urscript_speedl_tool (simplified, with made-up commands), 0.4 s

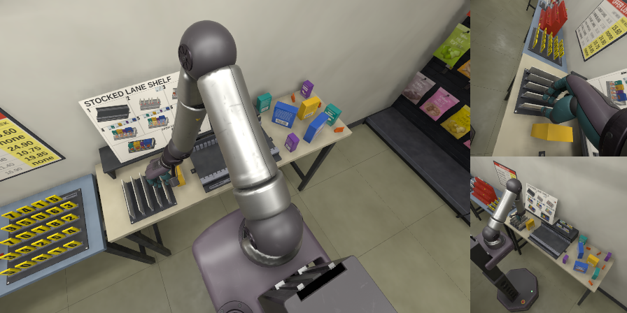R -276 772 345, 1 100 -1, -99 1 -12, 13, tips 15 32 124, 24 61 125, 6 60 125, -10 40 66, -21 39 59. Base. Camera 901, 0 86 51, 100 0 0

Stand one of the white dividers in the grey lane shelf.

speedl(in_tool([-0.009, 0.233, 0.079, 0.01, 0.00, -0.42]), a=5)
rq_move(220)
set_thumb([0.000, 0.000, 0.000])
set_index([0.000, 0.000, 0.000])
set_middle([0.000, 0.000, 0.000])
set_ring([0.000, 0.000, 0.000])
set_little([0.000, 0.000, 0.000])
set_base([0.000, 0.000, 0.000])
